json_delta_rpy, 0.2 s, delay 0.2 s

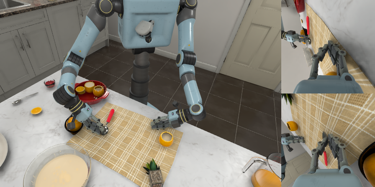R 513 -346 791, 32 55 -77, -24 -74 -63, 2. L 524 -90 774, -28 -80 -53, 18 50 -85, 0. Camera 1028 -346 1454, -72 25 -65, 27 96 7

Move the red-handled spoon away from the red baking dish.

{"right": {"position": {"x": -0.4, "y": 0.2, "z": 0.3}, "grip": 0.12}}
